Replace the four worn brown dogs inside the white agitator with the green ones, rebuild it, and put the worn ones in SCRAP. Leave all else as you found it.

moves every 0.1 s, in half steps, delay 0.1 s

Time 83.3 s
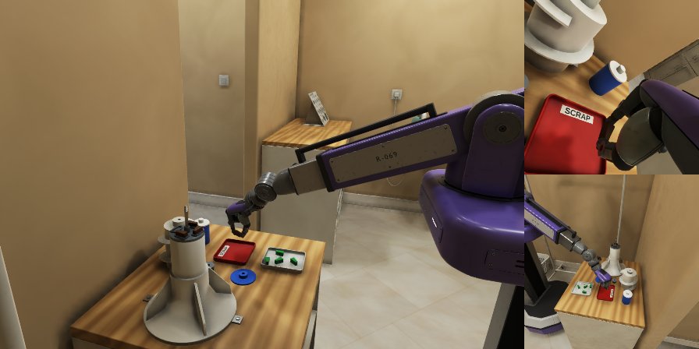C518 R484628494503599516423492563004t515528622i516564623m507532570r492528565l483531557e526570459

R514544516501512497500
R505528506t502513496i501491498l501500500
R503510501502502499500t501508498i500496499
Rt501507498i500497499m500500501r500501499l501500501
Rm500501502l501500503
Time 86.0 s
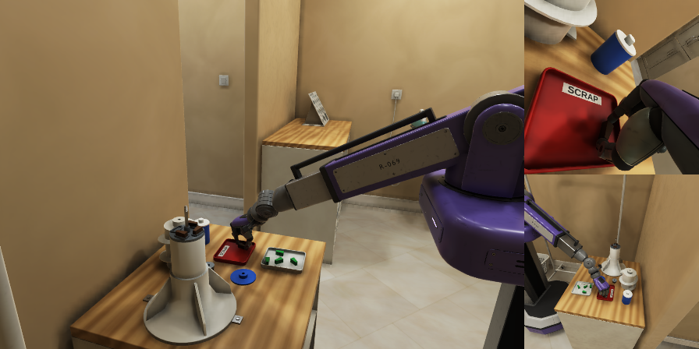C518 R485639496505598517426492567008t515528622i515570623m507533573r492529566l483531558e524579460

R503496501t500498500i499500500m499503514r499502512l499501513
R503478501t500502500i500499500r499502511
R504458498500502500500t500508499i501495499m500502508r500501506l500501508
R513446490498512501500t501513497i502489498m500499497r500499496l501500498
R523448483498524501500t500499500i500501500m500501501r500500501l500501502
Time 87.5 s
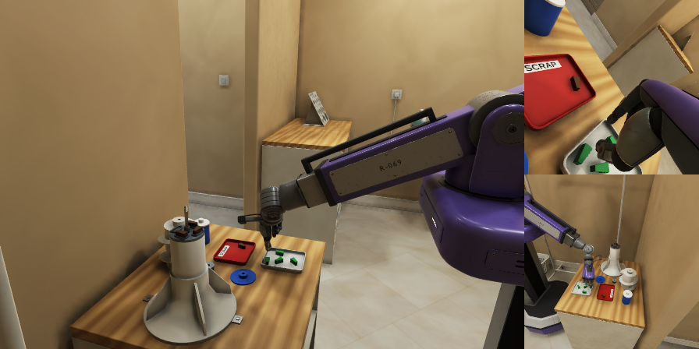C518 R506631480509599507492494599011t515526622i515568623m506536587r491531578l482532570e528571441

R504520498
hold
R501500502
R501500502
hold
R500504500
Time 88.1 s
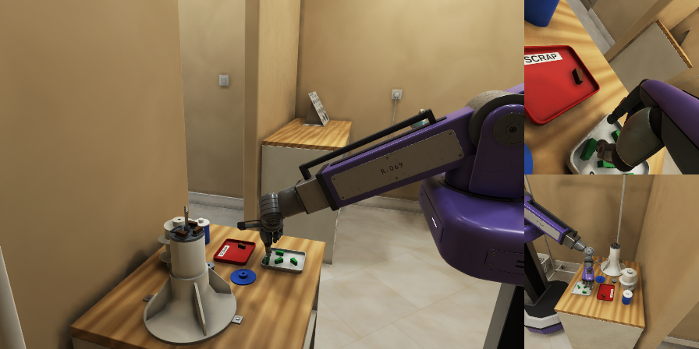C518 R507634480509599507493494600011t515526622i515568623m506536587r491531578l482532570e528573441

R500508500
R501510502498502501500
R501510502
R499510503500502500500
R501498502500500500500
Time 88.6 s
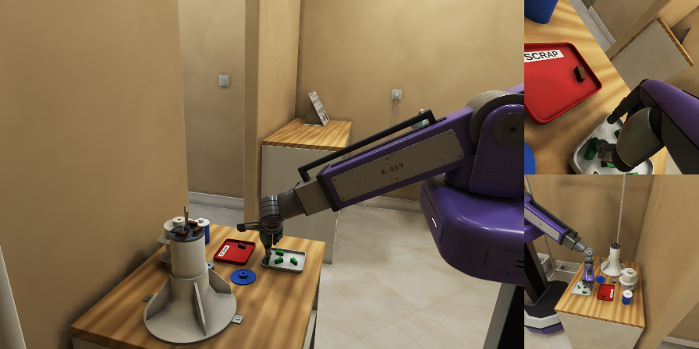C518 R506636480509599506494494600011t514526621i515568623m506536587r491531578l482532570e527575442

hold
hold
R500500500
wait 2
R510500507
R516500512
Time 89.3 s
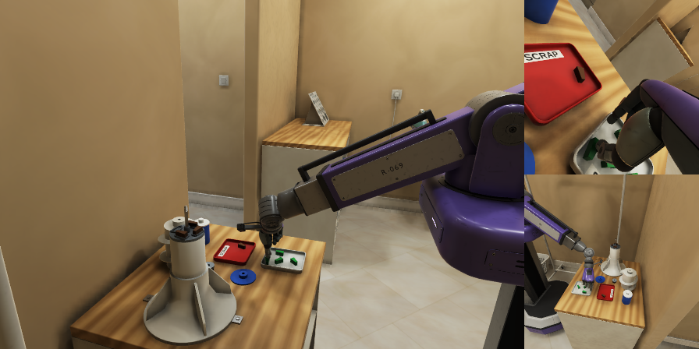C518 R506636481509599506494494600011t515526622i515568623m506536587r491531578l482532570e527575442

R513500510500502500500
R504498505
R501492502
R500484500
R500486489493500499500
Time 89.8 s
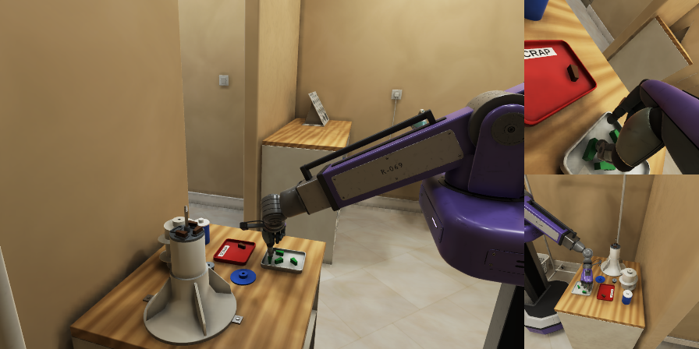C518 R508635482509599506495494600011t515526622i515568623m506536587r491531578l482532570e529573443

R499492478488500499500
R499500474491500500500
R501504473
R501504482
hold
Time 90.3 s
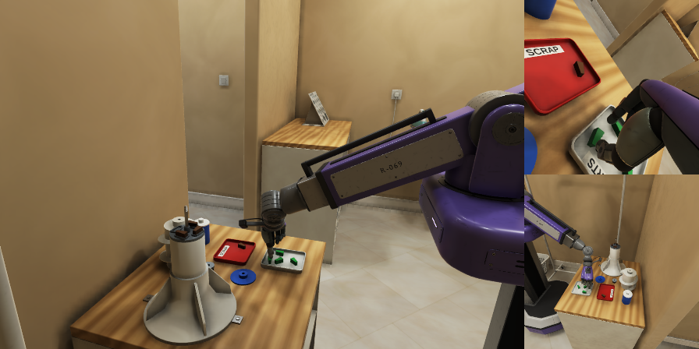C518 R508634477510600500495500600011t515526622i515568623m506536587r491531578l482532570e529571441

hold
hold
R500510500
R500520500500502500500
R500522500
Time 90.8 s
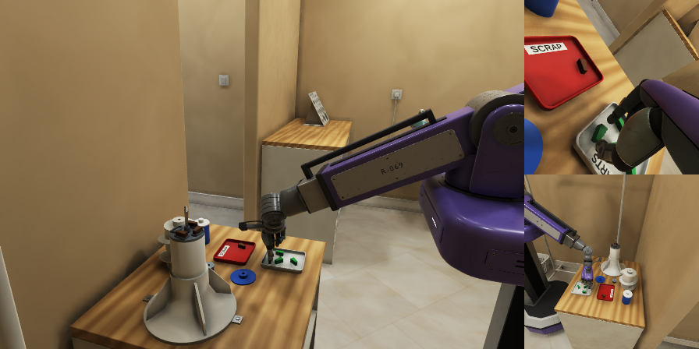C518 R508637476510600500495500600011t515526622i515568623m506536587r491531578l482532570e528573440

R500520500t500502500
R500512500t500505500i500498500
hold
Rt500504500i500497500
Ri500498500r500500499
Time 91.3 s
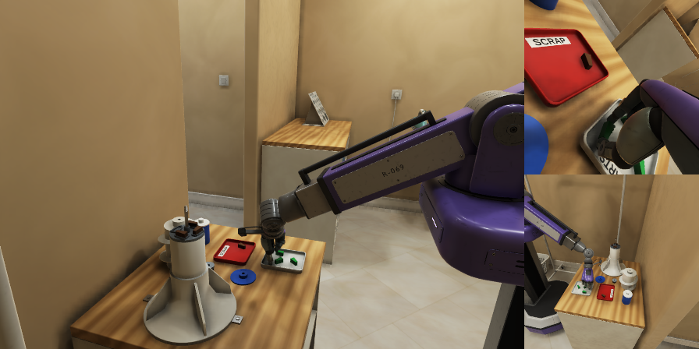C518 R508639476510600500496500600008t515529622i515568623m506536587r491531578l482532570e528576440

Rt501508497i501492498m500499497r500499497l501499498
Rt502513495i502486497m500498496r500499496l502499496
Rt501514495i502486497m500498496r500499496
R500496500i502486497m500498496r500499496l502499496
R498474501500498500500m500498496r500499496l501499496
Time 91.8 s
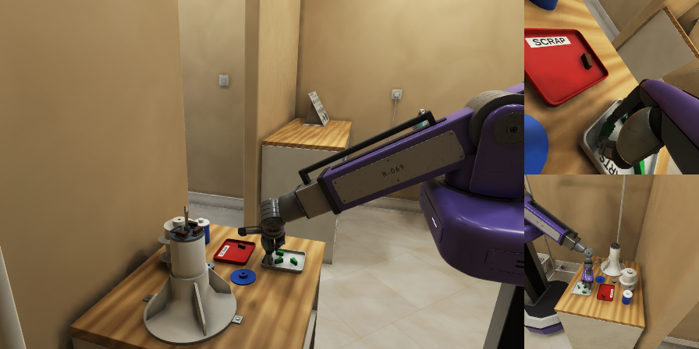C518 R508639476510600500496500600004t515531621i515567623m506534582r492530574l483531566e528576440

R491448500500494500500m500499496r500499496l501499496
R474430496500476500500m500499496r500499496l501499496
R453426493500458500500t502513496m500499496r500499496l501500496
R440434487500448500500m500499496r500499496
R433444482500444500500m500499496r500499496
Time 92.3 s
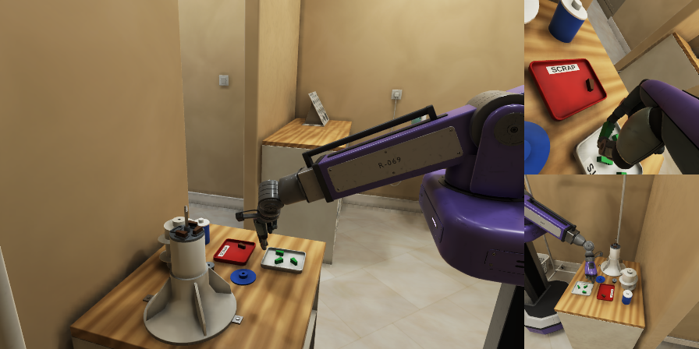C518 R501624475510599502475500597004t515531621i515567623m507533577r492529569l484530560e527565439

R429450477499442503500m500499496r500500496l500501498
R428448475499442503500
R427444469499440503500m500500497r500500497
R427442464501440502500
R429440459499440503500m500501498r500500497
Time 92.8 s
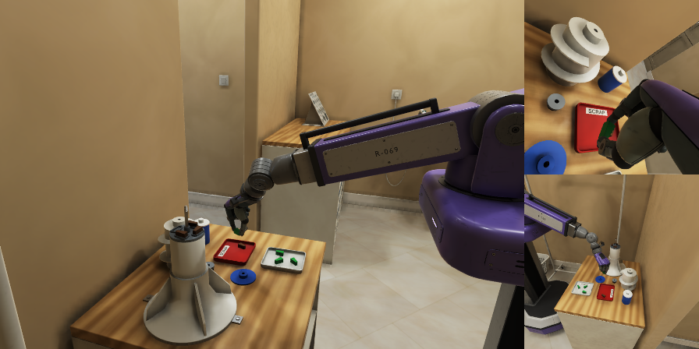C518 R481610468508599507429500571003t515531621i515566623m507532572r492528566l483531557e523553439

R432440456498440501500
R435436452498440501500
R440438450499442503500
R448438447499440503500
R454438446498440501500
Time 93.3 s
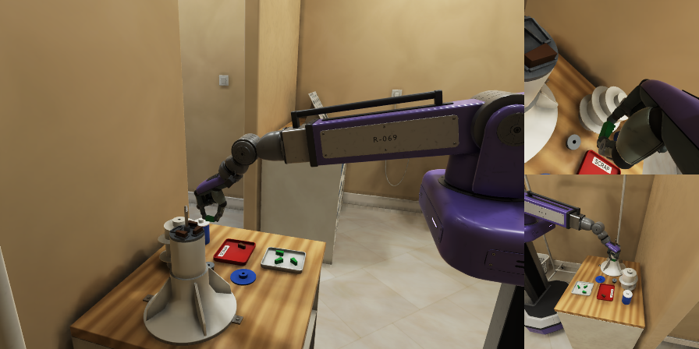C518 R463592454502599511402500519004t515531621i515566623m507533570r492528564l483531557e513538439

R460438445498440501500
R466442447496442502500
R474446450496442502500
R480450454498442501500
R482450455498440501500
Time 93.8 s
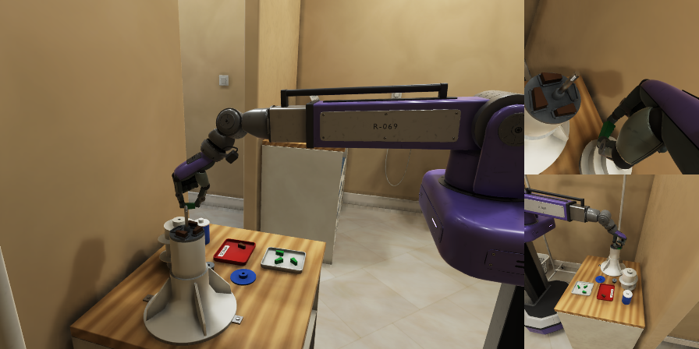C518 R454579441497599510404500471004t515531621i515566623m507533570r492528564l483531557e506528440

R488454457497440499500
R492456462497440499500
R495458465497440499500
R499462468497442499500
R500466470497442499500
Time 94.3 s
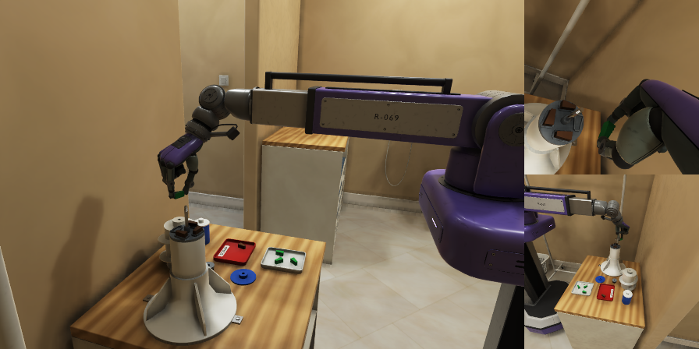C518 R451567431492599507434500425004t515531621i515566623m507533570r492528564l483531557e496518443

R501476473499446498500
R504486479499454498500
R504504485497466499500
R502522490497478499500
R501550497500490500500
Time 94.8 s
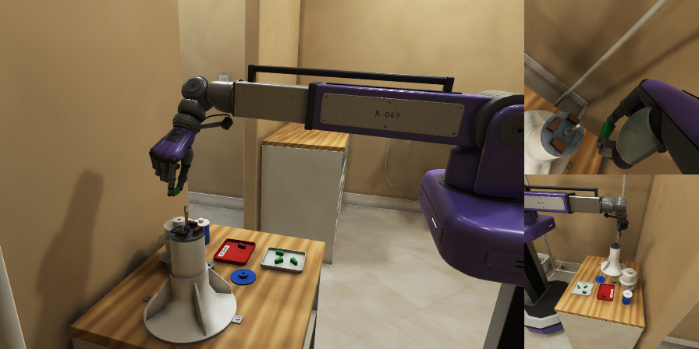C518 R451564424490599503469500405004t515531621i515566623m507533570r492528564l483531557e486514443

R502572499
R503570501
R503556501
R503542501
R503532501
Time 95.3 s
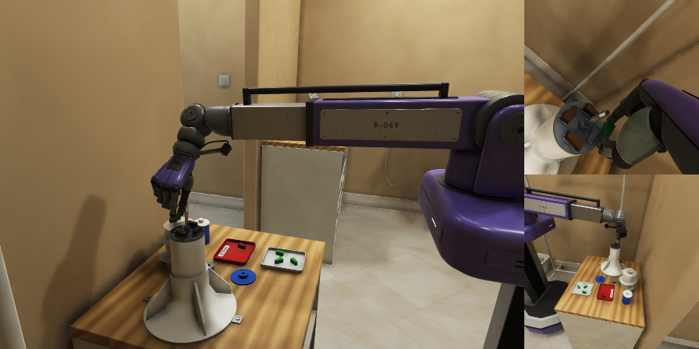C518 R451580424490599503471500404004t515531621i515566623m507533570r492528564l483531557e485527443

R503516501
hold
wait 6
R503498501500498500500
R504498500
R504502500
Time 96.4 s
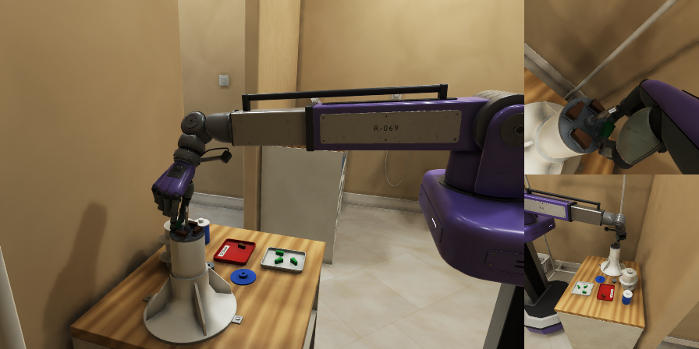C518 R451584424490599503472500404004t515531621i515566623m507533570r492528564l483531557e485531443

R503506501t500513496
R501506502
R503504501
R503502501
hold
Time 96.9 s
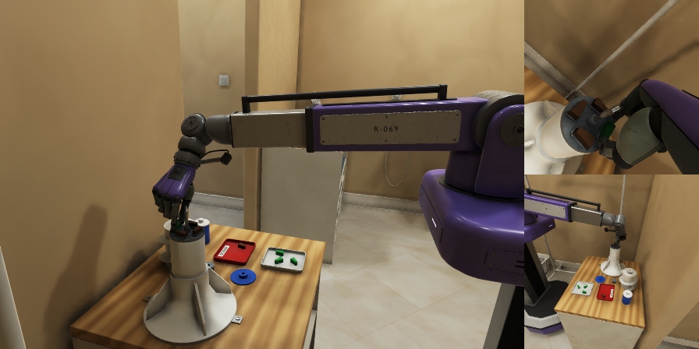C518 R452585424490599503472500404003t514531621i515567623m507533570r492528564l483531557e485532443

hold
hold
hold
R503500501t502509497i502489498
Rt501503499i501496499r500500499
Rt500499500i499500500r500500501l501500500
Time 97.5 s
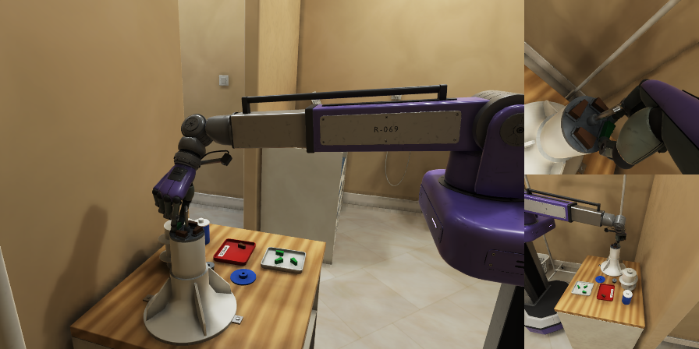C518 R452585424490599503472500404004t514531621i515567623m507533570r492528564l483531557e485533443

Ri500501500r499500500l500500499
Rt500499500r500500499l499500500
Ri500501500r500500499l500500501
Rt500497500i500503500l500500501
hold
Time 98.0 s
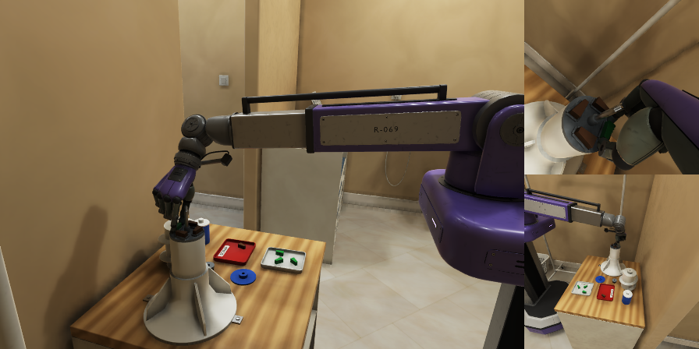C518 R452585424490599503472500404007t514529622i515569623m507533570r492528564l483531556e485533443

Rt500496500m500500503r500500502l500500502
Rt501496500i500501500m500502505r500501505l500500504
R503494501t501499500m499503516r499503513l500501514
R502474499t501501500i500501500
R502450499498502501500t501506499i500496500m500502508r499502506l500501508
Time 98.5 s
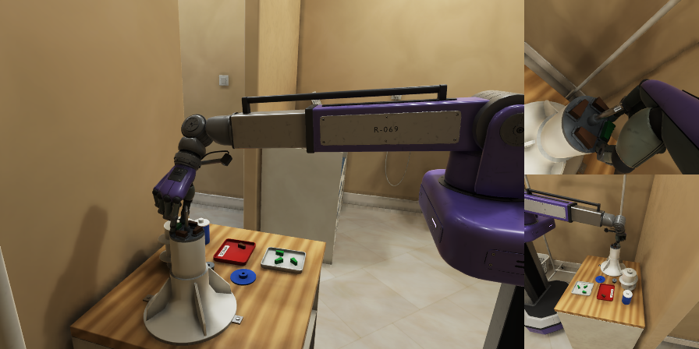C518 R452585424490599503472500404013t515524622i515572623m507534577r492529571l483531562e485532443

R503428497499512503500t500501500i499501500m500501503r500501502l500501503
R505418496502524505500i499498500
R506430493503532507500t500503500i500496500m500500501r500500499
R506452493503536507500t500499501i500499500r500500499
R508472492504542509500i500499500
